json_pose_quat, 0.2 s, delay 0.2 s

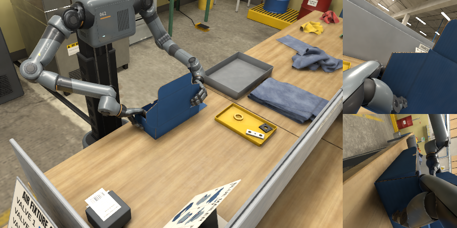R 507 -144 849, 59 17 -79, -10 98 14, 9, tips 18 42 123, 25 66 123, 6 70 123, -15 69 120. L 590 107 942, 13 -91 -39, -97 -3 -24, 0, tips 17 -41 123, 24 -56 124, 6 -53 125, -13 -49 121. Base. Camera 1295 -776 1804, -52 55 -65, 69 72 5
{"right": {"position": [0.507, -0.144, 0.849], "rotation": [0.315, -0.024, 0.945, 0.084], "gripper": 0.009, "thumb": [0.018, 0.042, 0.123], "index": [0.025, 0.066, 0.123], "middle": [0.006, 0.070, 0.123], "ring": [-0.015, 0.069, 0.120]}, "left": {"position": [0.590, 0.107, 0.942], "rotation": [0.306, 0.552, -0.624, 0.461], "gripper": 0.000, "thumb": [0.017, -0.041, 0.123], "index": [0.024, -0.056, 0.124], "middle": [0.006, -0.053, 0.125], "ring": [-0.013, -0.049, 0.121]}, "base": [0.000, 0.000, 0.000]}

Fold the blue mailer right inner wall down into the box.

{"right": {"position": [0.506, -0.141, 0.833], "rotation": [0.338, -0.037, 0.936, 0.091], "gripper": 0.000, "thumb": [0.020, 0.062, 0.114], "index": [0.026, 0.065, 0.122], "middle": [0.005, 0.070, 0.123], "ring": [-0.015, 0.070, 0.120]}, "left": {"position": [0.590, 0.103, 0.932], "rotation": [0.311, 0.556, -0.625, 0.452], "thumb": [0.017, -0.064, 0.112], "index": [0.023, -0.039, 0.117], "middle": [0.006, -0.043, 0.120], "ring": [-0.012, -0.041, 0.117]}}
